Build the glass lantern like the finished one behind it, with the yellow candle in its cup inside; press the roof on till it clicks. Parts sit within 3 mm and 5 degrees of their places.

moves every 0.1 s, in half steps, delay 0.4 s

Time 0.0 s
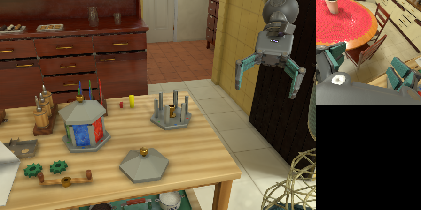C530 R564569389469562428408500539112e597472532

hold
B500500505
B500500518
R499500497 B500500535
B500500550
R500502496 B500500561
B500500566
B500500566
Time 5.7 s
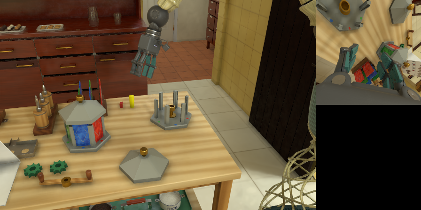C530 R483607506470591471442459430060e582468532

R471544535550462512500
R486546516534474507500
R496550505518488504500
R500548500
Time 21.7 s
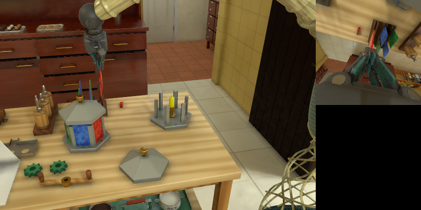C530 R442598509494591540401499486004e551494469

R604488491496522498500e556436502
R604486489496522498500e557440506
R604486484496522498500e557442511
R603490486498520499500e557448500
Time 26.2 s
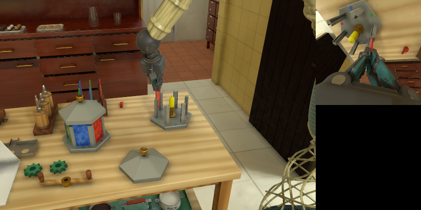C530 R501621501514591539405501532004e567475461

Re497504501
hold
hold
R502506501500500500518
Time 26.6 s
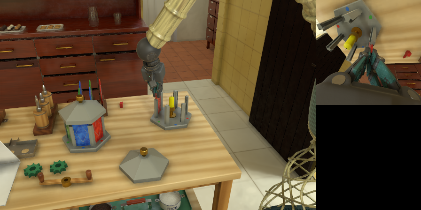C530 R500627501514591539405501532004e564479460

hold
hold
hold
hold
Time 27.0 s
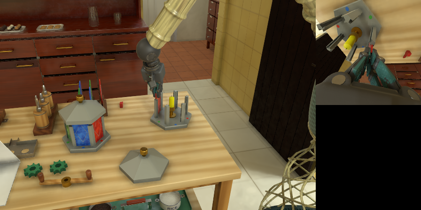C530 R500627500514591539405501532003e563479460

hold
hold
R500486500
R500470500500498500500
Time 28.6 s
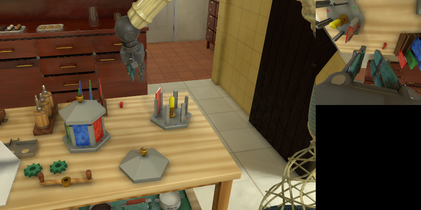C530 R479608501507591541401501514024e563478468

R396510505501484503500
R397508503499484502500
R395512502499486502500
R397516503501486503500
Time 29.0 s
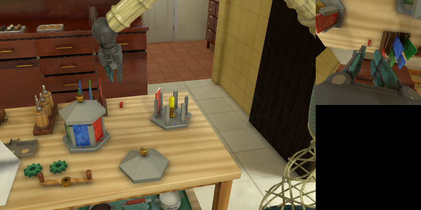C530 R454610503502591542400501502024e553491473

R409526502501484503500
R428532500501484503500
R459534499501488503500
R485530500
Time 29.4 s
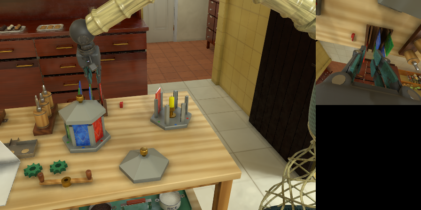C530 R432611504497591541400501491024e542509478

R496516498
hold
hold
R500500500500498500500
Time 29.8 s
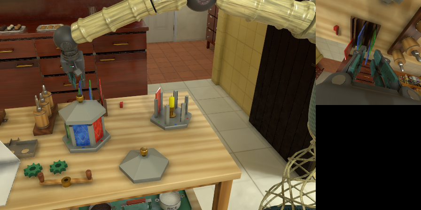C530 R416617505493591541402501481024e535529481

hold
hold
hold
R500510500
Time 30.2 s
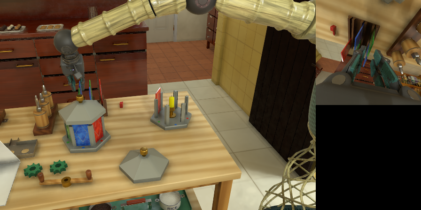C530 R416620505492591541402500481024e535530481

R502520501
R502532501500498500500
R500536500
R500530500
R500520500
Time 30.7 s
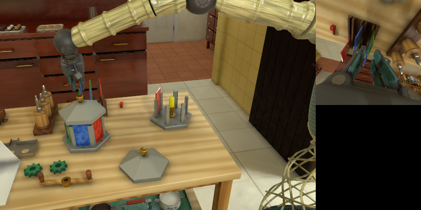C530 R416620505492591541402500480024e535531481

R500508500e499504511
Re500500509
hold
R501500498500500500476
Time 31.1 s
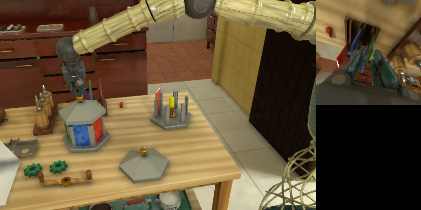C530 R416627505491591541402500479024e534534481

hold
hold
hold
hold
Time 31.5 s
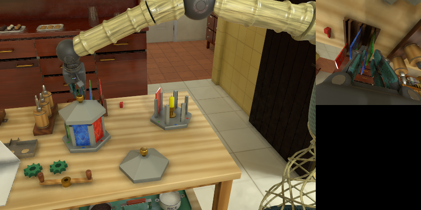C530 R416628505491591541402500479024e534535482

hold
R500486500
R500470500
R500448500
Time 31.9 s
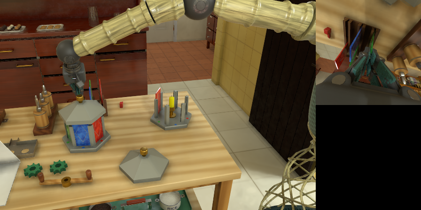C530 R416628505491591541402500479004e534535482

R502430501
R502410501
R503400499
R515402496500494500500
R532416493498488499500
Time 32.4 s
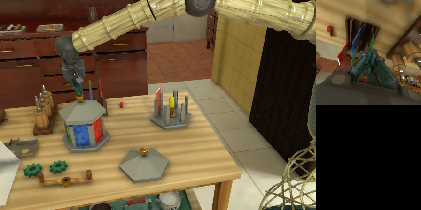C530 R416623505491591541402500479004e534532482

R561440486498486499500
R587466483499488497500e560378495
R602482479499488497500
R602488479497486497500
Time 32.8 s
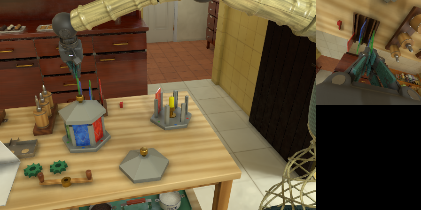C530 R417603505490591541403500477004e538518481

R602490479497486497500
R602490479497486497500e565416497
R602492479497484497500e565422502
R600492478497484497500e566430500
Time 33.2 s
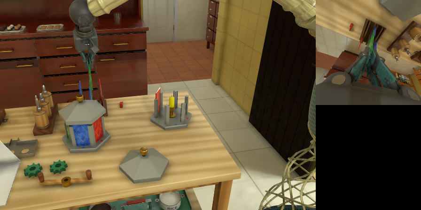C530 R434594501486591539406500467004e551492480

R600490478497486497500e567436498
R601490476497486497500e567438498
R601490476497484497500e567442498
R600492478499484497500e569446499
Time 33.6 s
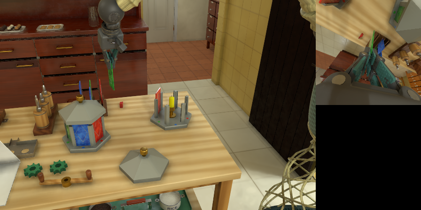C530 R456593497482592536410500456004e566473478

R600494478499486497500
R598498479496488498500
R584508481496486498500
R566518486497486497500
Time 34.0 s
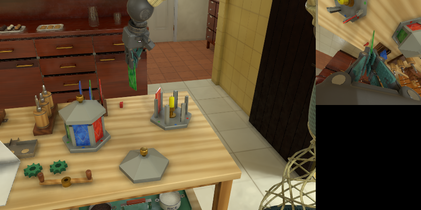C530 R475591492480592532415500447004e581459477

R535524492499490497500
R511524496499494497500
R501514498
R500504500500500500500
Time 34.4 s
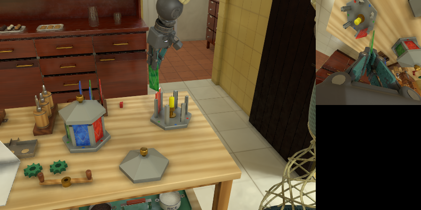C530 R499591487476593528422499437004e594450475

hold
hold
hold
hold
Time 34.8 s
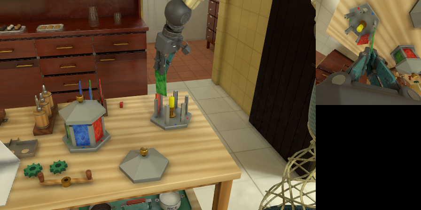C530 R504595486476594526426500433004e595450475

hold
hold
R497506503497500497500
R494514508494500495500e480508548
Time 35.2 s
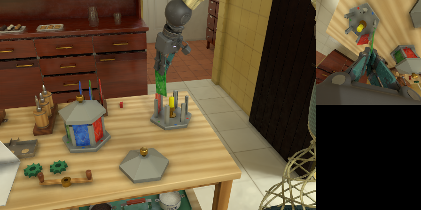C530 R504595486476593527426500433004e595450474

R493526510492500494500
R494534508494500495500
R497532503497500497500
R499524497
R501516498
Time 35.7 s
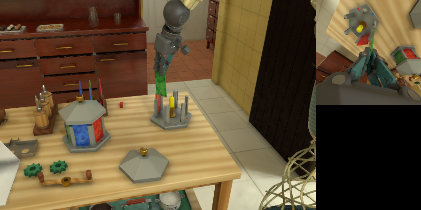C530 R503596487478594525426500433004e593451479

R502512501
R499508502
R497508503
R498508504
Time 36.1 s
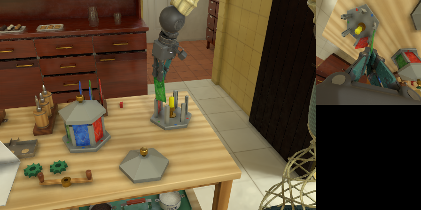C530 R502603488481596522426500433004e587454483

R499510502
R504510495507500508500
R507510490512500512500
R506504492511500510500
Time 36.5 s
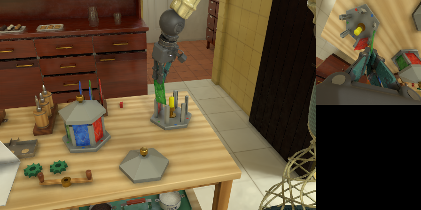C530 R502605488481596522426500433004e585455482

hold
hold
hold
R500500500e499500497
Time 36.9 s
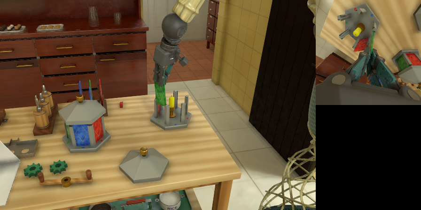C530 R503608487477594524425499433004e586456473

Re498500504
Re497500525
Re495498544
Re495498548
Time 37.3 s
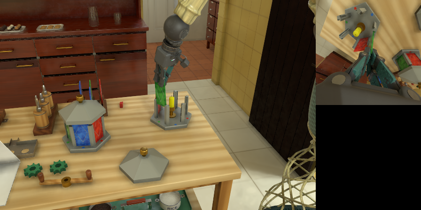C530 R503608487477594525425499433004e586456472

Re493500548
Re493502548
R499500502e493504554
Re493506558
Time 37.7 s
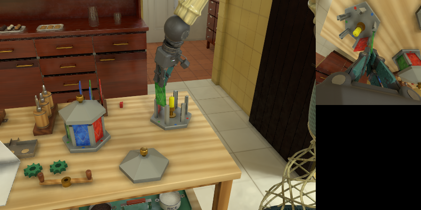C530 R503608487476594526425500433004e585456476

Re493510563
R499502502e492512560
R500506500503500503500e493508521
R503510497506500505500e495500469
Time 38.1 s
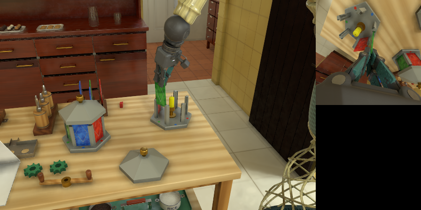C530 R503608487476594526426500433004e584456487

R505526494507500508500e491504425
R504542491510500507500e481514403
R503554495506500505500e470526411
R500560500e464532435
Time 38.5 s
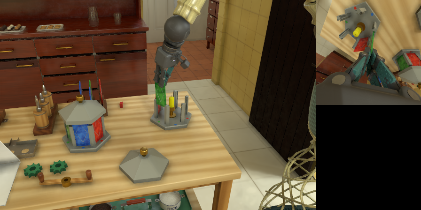C530 R504608487476593526426500433004e582458499

R499554502e465532471
R499542502e473528483
R499528502e483520485
R499518502
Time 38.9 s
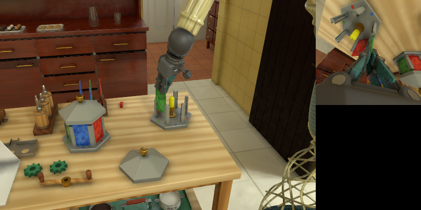C530 R505615485472591531425500433004e579461482

R499510502
hold
hold
R499508502500500500518
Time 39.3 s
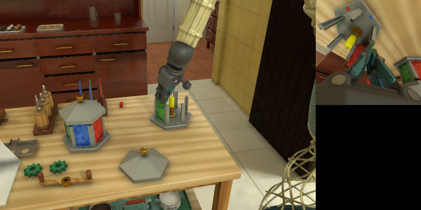C530 R505626485472591531425500433004e573466477

hold
hold
R498500499
hold
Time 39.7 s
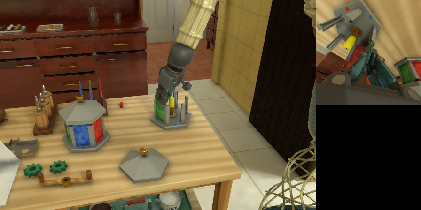C530 R505627485472591531425500433003e572467476

hold
hold
R500486500
R500466500
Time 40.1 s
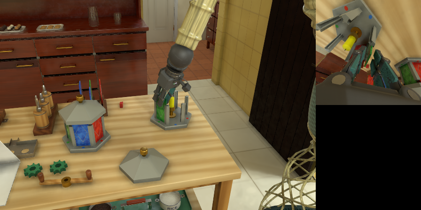C530 R505628486472591531425500434024e572467475

R497438501500506500500e531466556
R487418505501512498500e536464574
R457422513501518498500e519480577
R426440521500520500500e494506566
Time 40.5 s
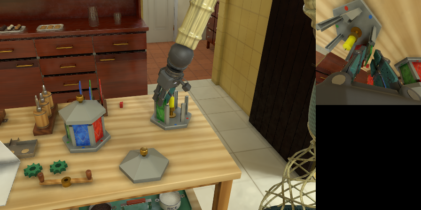C530 R505627486472591531425500433024e573467476

R405470524500520500500e467530548
R396494529500518500500e450548532
R392506529500516500500e442558521
R393510527502516501500e440564514
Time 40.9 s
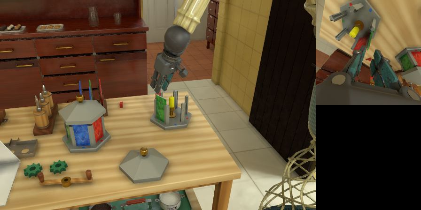C530 R500611487475591534420500439024e579460489

R393510527501516503500e440566512
R393512527501516503500e441570508
R392510529501516503500e443574504
R393512527501516503500e443580500
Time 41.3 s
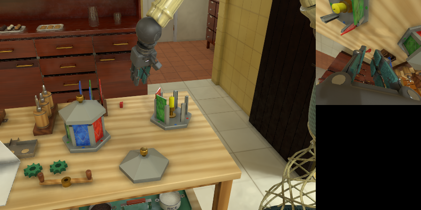C530 R479608493480591536413501451024e569469498

R393512527501514503500e444586498
R395514526501512503500e445592495
R403522524501514503500e445600490
R416532519501516503500e451602486
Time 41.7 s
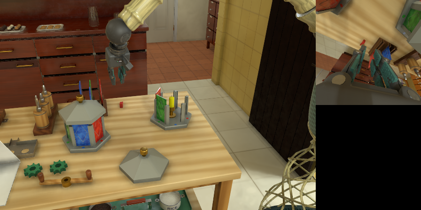C530 R456610499485591539407501462024e556485501

R449536510501512503500
R481532502
R497516501
R500502500501500503500
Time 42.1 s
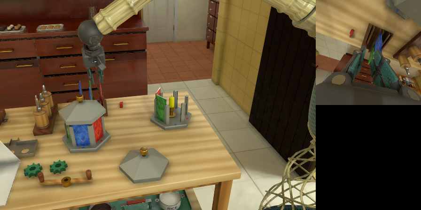C530 R434613505490591540404501473024e544505500

R499500497
hold
hold
hold
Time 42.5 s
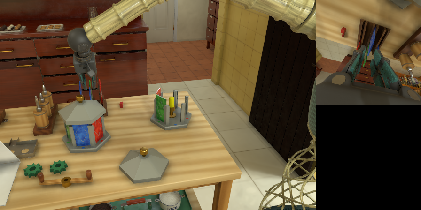C530 R427619507492591540402501479024e539516499

R501510498
R499522497
R499534497
R501538498
R501532498
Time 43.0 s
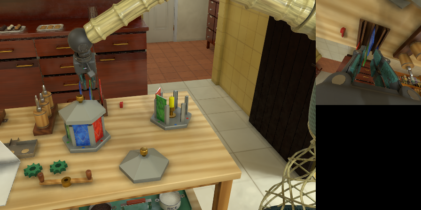C530 R427619507491591541402500479024e539516498

R501520498
hold
R500502500
hold
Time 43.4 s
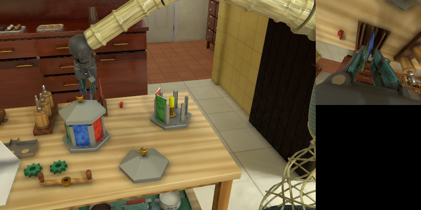C530 R427626507491591541402500479024e538520498

R500500500500500500476
hold
hold
hold
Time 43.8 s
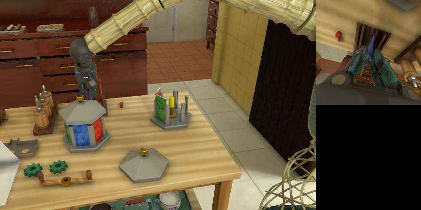C530 R427628506491591541402500479024e537521497

hold
hold
hold
hold
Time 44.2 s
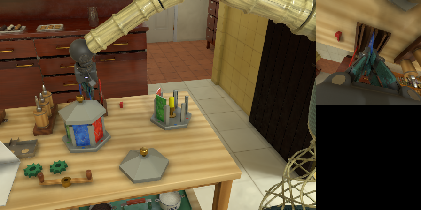C530 R427629507491591541402500479004e537522497

R501486498
R501468498
R500446500e510472507
R502426501e514462509
R500408500500502500500e519454507
R501400498500500500500e520452505
R503410499501492498500e523452508
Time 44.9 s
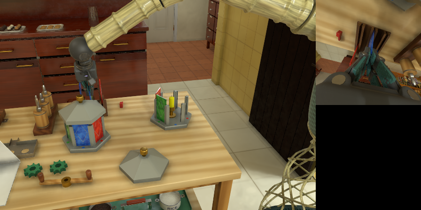C530 R427626506491591541402500479003e538520497

R511430501501482498500
R525456503499474497500
R544470505499466497500
R568480505499464497500
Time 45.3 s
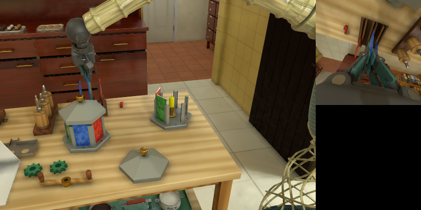C530 R427608506491591541402500479003e542510499

R586482505498464499500e567412555
R589486504497464497500e567424560
R582490505497464497500e562438557
R575494504497464497500e558450555
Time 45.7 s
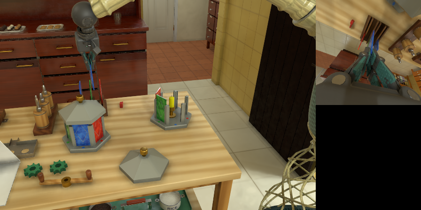C530 R432597507484591539408501461003e549497504

R575494504500464496500e558456555
R575492504500464496500e557462557
R575492504497464497500e560466561
R575494504497464497500e561472563
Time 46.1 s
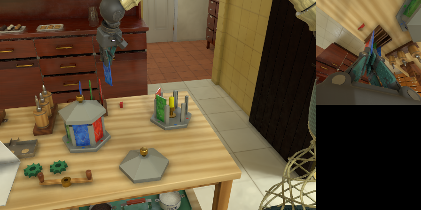C530 R450594508475591532422501437003e564479515

R575494504499464497500e562478566
R575492504499464497500e561482568
R575492504499464497500e562488571
R575494504497464497500
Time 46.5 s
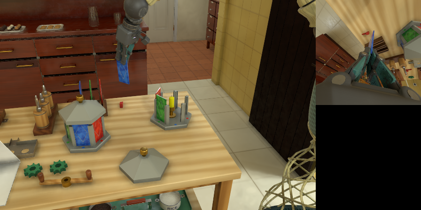C530 R466592508469592524442501418003e577470527

R577496505498464495500
R585494506500464496500e570504577
R591496504499464497500e575510581
R582500503499464497500e567520579
